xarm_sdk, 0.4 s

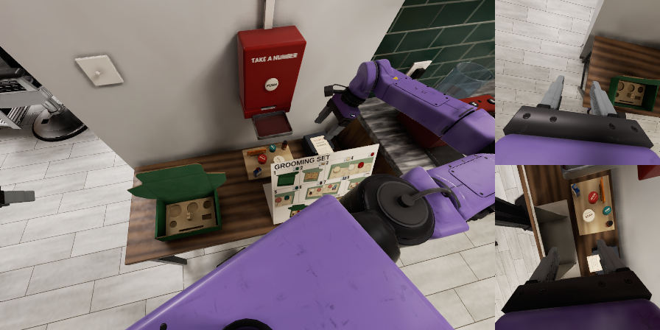R 351 -516 307, 11 33 -94, 94 -35 -2, 71. L 571 385 366, 40 -14 -91, -34 -94 0, 50. Base. Head -32 60. Camera 107 -36 831, 43 -27 -86, -53 -85 0
right.set_servo_cartesian([351.1, -516.4, 307.1, -179.0, -20.4, 69.4])
right.set_gripper_position(646)
left.set_servo_cartesian([571.3, 385.0, 365.7, 180.0, -25.0, -20.0])
left.set_gripper_position(454)
base.move(0.0, 0.0, 0.0)
head.move(-32.0, 59.6)

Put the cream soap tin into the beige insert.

right.set_servo_cartesian([365.2, -579.3, 219.9, -179.3, -24.5, 69.7])
left.set_servo_cartesian([571.6, 385.1, 365.5, 180.0, -25.0, -20.0])
head.move(-31.8, 59.6)
